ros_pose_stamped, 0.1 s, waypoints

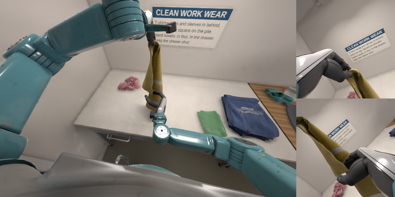R 460 63 1133, 67 74 -8, 74 -67 0, 38, tips 15 21 124, 21 73 125, 4 73 125. L 521 73 1382, 54 -18 -83, -84 -22 -50, 0, tips 18 -35 125, 22 -50 126, 5 -46 125. Base. Head 10 50. Camera 100 14 1533, 63 11 -77, 18 -98 0
right_pose: {position: {x: 0.4604, y: 0.0633, z: 1.1334}, orientation: {x: -0.669, y: -0.300, z: -0.622, w: 0.275}}
right_gripper: {position: 0.0378}
right_thumb: {thumb_x: 0.0151, thumb_y: 0.0206, thumb_z: 0.1240}
right_index: {index_x: 0.0212, index_y: 0.0734, index_z: 0.1253}
right_middle: {middle_x: 0.0041, middle_y: 0.0734, middle_z: 0.1251}
left_pose: {position: {x: 0.5213, y: 0.0727, z: 1.3822}, orientation: {x: -0.731, y: 0.616, z: -0.275, w: 0.109}}
left_gripper: {position: 0.0000}
left_thumb: {thumb_x: 0.0178, thumb_y: -0.0354, thumb_z: 0.1245}
left_index: {index_x: 0.0221, index_y: -0.0500, index_z: 0.1256}
left_middle: {middle_x: 0.0049, middle_y: -0.0464, middle_z: 0.1249}
base: {forward: 0.0000, left: 0.0000, turn_left: 0.000}
head: {pan: 0.176, tilt: 0.873}

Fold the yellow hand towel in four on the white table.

right_pose: {position: {x: 0.4597, y: 0.0626, z: 1.1336}, orientation: {x: -0.669, y: -0.299, z: -0.620, w: 0.280}}
right_gripper: {position: 0.0373}
right_thumb: {thumb_x: 0.0153, thumb_y: 0.0203, thumb_z: 0.1241}
right_index: {index_x: 0.0212, index_y: 0.0736, index_z: 0.1254}
right_middle: {middle_x: 0.0041, middle_y: 0.0729, middle_z: 0.1252}
left_pose: {position: {x: 0.5212, y: 0.0727, z: 1.3834}, orientation: {x: -0.731, y: 0.615, z: -0.275, w: 0.109}}
left_thumb: {thumb_x: 0.0205, thumb_y: -0.0728, thumb_z: 0.1057}
left_index: {index_x: 0.0179, index_y: -0.0235, index_z: 0.1114}
left_middle: {middle_x: 0.0053, middle_y: -0.0343, middle_z: 0.1180}
base: {forward: 0.0000, left: -0.0007, turn_left: 0.000}
